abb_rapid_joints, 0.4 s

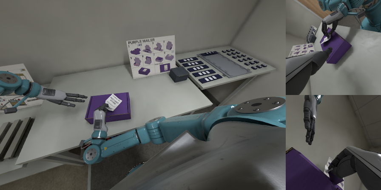R joints 40 -7 -82 72 -67 -112 93, 495 -23 103, 74 -49 -46, 38 -26 89, 0, tips 10 46 122, 19 49 123, 5 53 126. L joints 101 22 -116 53 -42 55 80, 634 152 125, 34 6 -94, 28 95 16, 28, tips 55 -104 74, 26 -141 101, 4 -153 102. Torso joints 287. Base. Head -33 50. Camera 140 -42 558, 54 -35 -77, -54 -84 0
T_ROB_R: MoveAbsJ [39.6,-6.5,-82.2,71.7,-67.5,-111.6,93.3], vmax, fine, tool0;
T_ROB_R: g_MoveTo 0.0;
T_ROB_R: Set_thumb [10.1,46.4,121.6];
T_ROB_R: Set_index [19.2,49.0,123.3];
T_ROB_R: Set_middle [4.9,53.4,125.9];
T_ROB_L: MoveAbsJ [100.8,22.4,-115.6,52.9,-42.2,55.0,79.5], vmax, fine, tool0;
T_ROB_L: g_MoveTo 28.2;
T_ROB_L: Set_thumb [55.4,-103.6,74.1];
T_ROB_L: Set_index [26.3,-140.7,100.6];
T_ROB_L: Set_middle [4.1,-153.0,101.8];
Set_torso [287.2];
Set_base [0.0,0.0,0.0];
Set_head [-33.0,50.0];

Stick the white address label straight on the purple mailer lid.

T_ROB_R: MoveAbsJ [38.4,0.6,-83.6,82.0,-68.3,-103.4,92.1], vmax, fine, tool0;
T_ROB_R: Set_thumb [17.4,66.9,111.7];
T_ROB_R: Set_index [19.9,35.6,116.5];
T_ROB_R: Set_middle [5.1,40.8,119.6];
T_ROB_L: MoveAbsJ [100.7,22.4,-115.6,52.7,-42.2,55.1,79.5], vmax, fine, tool0;
T_ROB_L: g_MoveTo 28.4;
T_ROB_L: Set_thumb [56.2,-103.7,74.7];
T_ROB_L: Set_index [26.3,-143.7,96.6];
T_ROB_L: Set_middle [4.1,-153.1,101.7];
Set_base [0.0,0.2,0.0];
